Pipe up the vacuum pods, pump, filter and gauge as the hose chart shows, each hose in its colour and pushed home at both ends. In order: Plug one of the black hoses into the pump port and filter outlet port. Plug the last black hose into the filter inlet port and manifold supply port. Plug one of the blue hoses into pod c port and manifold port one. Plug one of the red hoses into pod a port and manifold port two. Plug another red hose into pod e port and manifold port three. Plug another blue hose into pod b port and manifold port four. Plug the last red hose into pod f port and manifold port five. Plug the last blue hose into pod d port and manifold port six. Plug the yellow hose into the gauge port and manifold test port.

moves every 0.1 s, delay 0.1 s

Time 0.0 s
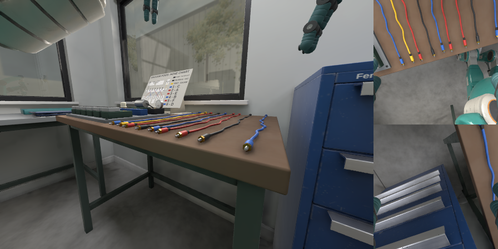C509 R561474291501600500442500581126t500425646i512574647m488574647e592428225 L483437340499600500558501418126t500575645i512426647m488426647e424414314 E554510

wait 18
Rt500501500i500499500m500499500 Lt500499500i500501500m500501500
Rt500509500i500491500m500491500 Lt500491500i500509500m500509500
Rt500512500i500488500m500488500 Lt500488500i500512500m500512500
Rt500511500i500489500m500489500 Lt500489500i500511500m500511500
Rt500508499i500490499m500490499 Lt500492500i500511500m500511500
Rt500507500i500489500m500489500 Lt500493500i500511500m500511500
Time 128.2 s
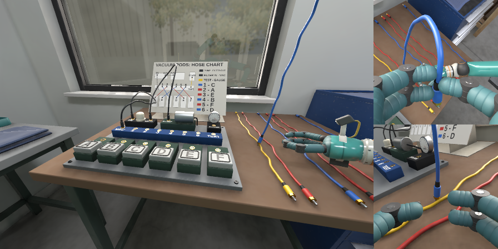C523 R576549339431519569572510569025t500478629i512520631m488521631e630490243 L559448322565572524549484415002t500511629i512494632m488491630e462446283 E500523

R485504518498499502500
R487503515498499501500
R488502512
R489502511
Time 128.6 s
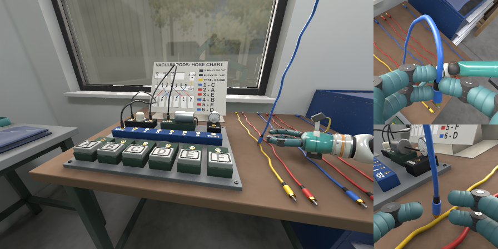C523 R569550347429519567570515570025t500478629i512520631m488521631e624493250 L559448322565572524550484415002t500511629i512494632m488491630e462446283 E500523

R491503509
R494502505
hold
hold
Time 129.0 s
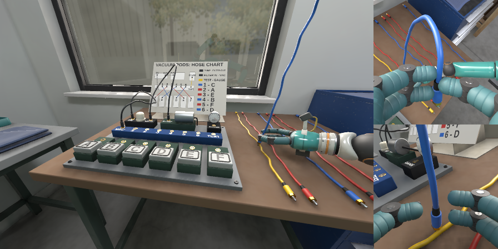C523 R565551350429519567570515570025t500478629i512520631m488521631e621495253 L559448322565572524550484415002t500511629i512494632m488491630e462446283 E500523

Rt500505500i500496500m500496500
Rt500506500i500495500m500495500
Ri500495500m500495500
Rt500503500i500495500m500495500
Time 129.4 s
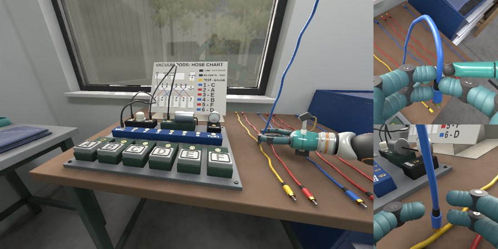C523 R565551350429519567570515570019t500481629i512518631m488518631e621495254 L559448322565572524549484415002t500511629i512494632m488491630e462446283 E500523

Rt500502500i500495500m500495500
Rt500502500i500495500m500495500
Rt500503500i500495500m500495500
Rt500504500i500495500m500495500
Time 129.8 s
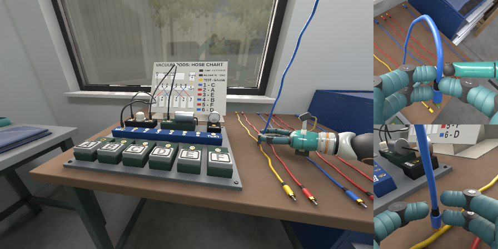C523 R565551350429519567570515570010t500485629i512512631m488512631e621495254 L559448322565572524549484415002t500511629i512494632m488491630e462446283 E500523

Rt500504500i500495500m500495500
Rt500501500i500495500m500495500
Rt500499500i500495500m500500499
Ri500494499m500501499
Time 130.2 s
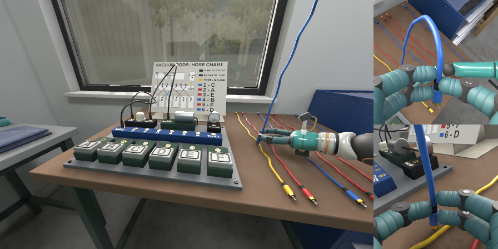C523 R565551350429519567570515570004t500487630i512508631m488508631e621495254 L559448322565572524549484415002t500511629i512494632m488491630e462446283 E500523

Ri500494499
Rt500503498i500498498m500497499
Rt500505497i500498497m500495498
Rt500505498i500499498m500496499
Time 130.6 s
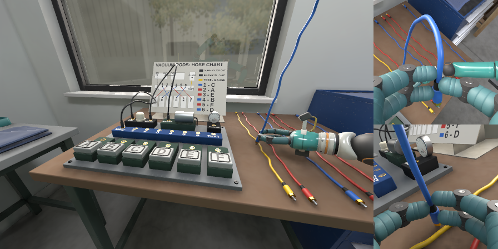C523 R565551350429519567570515570004t500485630i512504632m488509631e621495254 L559448322565572524549484415002t500511629i512494632m488491630e462446283 E500523

hold
Rt500503499
hold
hold
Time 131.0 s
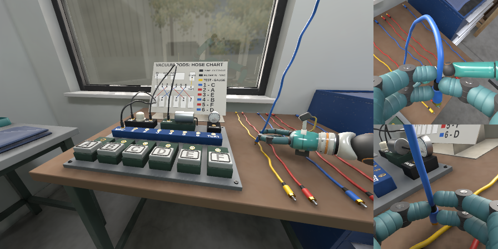C523 R565551350429519567570515570003t500486630i512505631m488508631e621495254 L559448322565572524549484415002t500511629i512494632m488491630e462446283 E500523

Ri500499499m500499499
Rt500498499i500506499m500504499
Rt500493501i500512500m500510500
Rt500492501i500514499m500512500
Rt500494500
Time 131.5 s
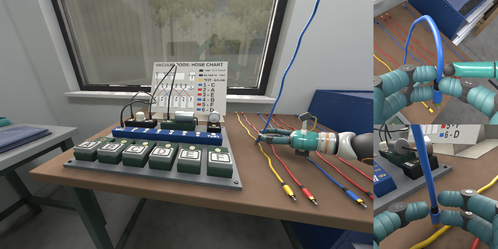C523 R565551350429519567570515570013t500483630i512513631m488513630e621495254 L559448322565572524549484415002t500511629i512494632m488491630e462446283 E500523

hold
Ri500502500
hold
hold
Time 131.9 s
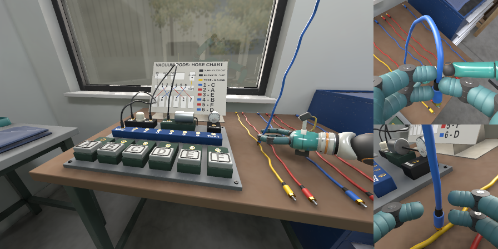C523 R565551350429519567570515570025t500479629i512520630m488520631e621495254 L559448322565572524549484415002t500511629i512494632m488491630e462446283 E500523

hold
hold
hold
hold
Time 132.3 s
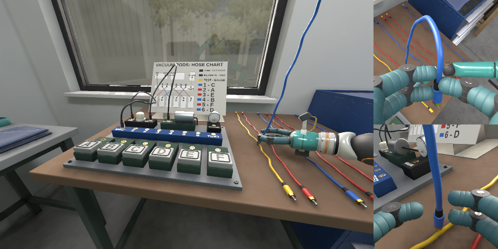C523 R565551350429519567570515570025t500478630i512520630m488521631e621495254 L559448322565572524549484415002t500511629i512494632m488491630e462446283 E500523

hold
hold
hold
hold
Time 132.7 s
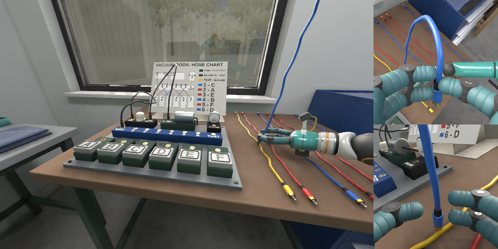C523 R565551350429519567570515570025t500478630i512520630m488521631e621495254 L559448322565572524549484415002t500511629i512494632m488491630e462446283 E500523

hold
hold
R501501502500499502500
R501502503500497503500
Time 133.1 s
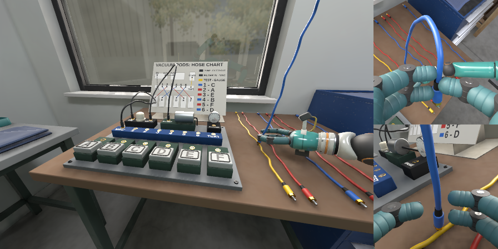C523 R565551350429519567570515570025t500478630i512520630m488521631e621495254 L559448322565572524549484415002t500511629i512494632m488491630e462446283 E500523

hold
hold
R500500500
Rt500506500i500495500m500495500
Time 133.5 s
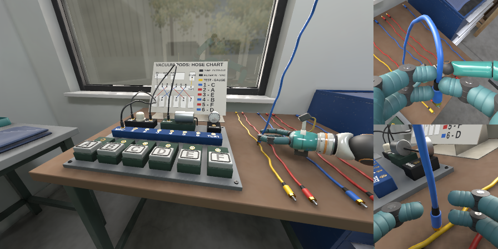C523 R565552351426517565568517572025t500478630i512520630m488521631e620496255 L559448322565572524549484415002t500511629i512494632m488491630e462446283 E500523

hold
Ri500495500m500495500
Rt500503500i500495500m500495500
Rt500502500i500495500m500495500
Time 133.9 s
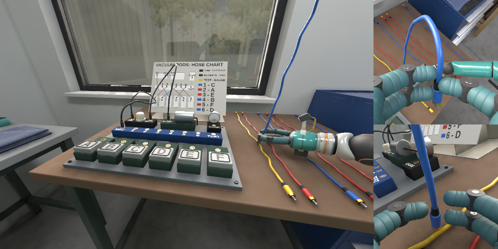C523 R566552351427517566568517572015t500484630i512516630m488516631e620496255 L559448322565572524549484415002t500511629i512494632m488491630e462446283 E500523

Rt500503500i500495500m500495500
Rt500503500i500495500m500495500
Rt500504500i500495500m500495500
Rt500499500i500495500m500500499
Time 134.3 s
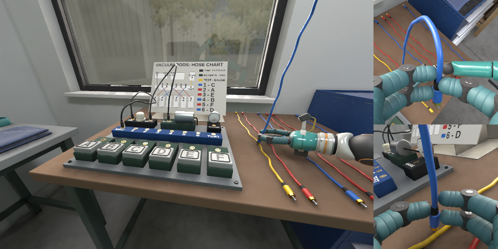C523 R565552351427517566568517572007t500487630i512510631m488511631e620496255 L559448322565572524549484415002t500511629i512494632m488491630e462446283 E500523

Ri500495500m500501499
Ri500495500
Rt500500499i500495500
Ri500494499
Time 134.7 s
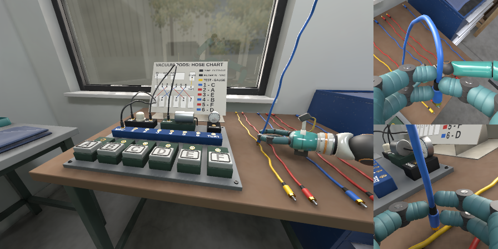C523 R565552351427517566568517572007t500485630i512506631m488511630e620496255 L559448322565572524549484415002t500511629i512494632m488491630e462446283 E500523

Rt500504498i500499498m500499499
Rt500506497i500498498m500497499
hold
Rt500505498
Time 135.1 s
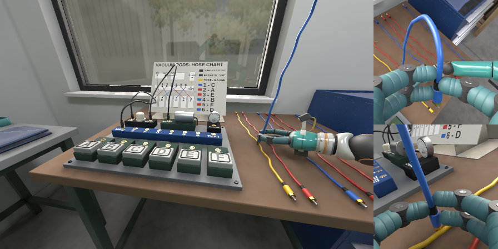C523 R565552351427517566568517572005t500486630i512505630m488511630e620496255 L559448322565572524549484415002t500511629i512494632m488491630e462446283 E500523

hold
hold
R499479496499500500500t500507496i500495497m500496498 L481509501502498500500
R497458491t500511494i500492496m500493497 L461519502504497499500e456527516
